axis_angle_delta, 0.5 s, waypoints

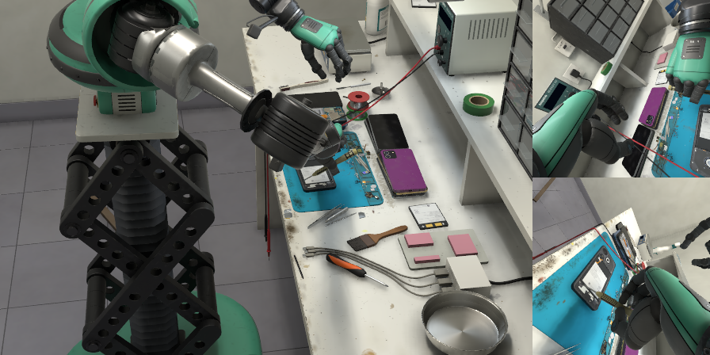R 392 -6 828, 43 18 -88, -13 98 14, 0, tips 18 35 106, 19 54 108, 7 45 63, -10 43 56, -22 41 51. L 409 140 972, 33 -1 -94, -72 64 -26, 31, tips 15 -24 124, 24 -69 125, 6 -70 125, -10 -41 66, -22 -39 59. Base. Camera 75 -1509 1888, 9 81 -58, 99 -12 -1

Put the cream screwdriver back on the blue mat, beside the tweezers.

right position: 0.2 -1.6 -1.5; rotation: -0.16 0.73 -0.67 25.9; thumb: 0.0 0.5 -0.3; index: 0.1 -0.6 -0.4; middle: 0.0 0.0 0.0; ring: 0.0 -0.1 0.0; little: 0.0 0.0 0.0
left position: 0.0 0.2 0.0; rotation: 0.46 -0.66 0.59 1.1; thumb: 0.0 0.0 0.0; index: 0.0 0.0 0.0; middle: 0.0 0.0 0.0; ring: 0.0 0.0 0.0; little: 0.1 0.0 0.0
base: 0.0 0.0 0.0
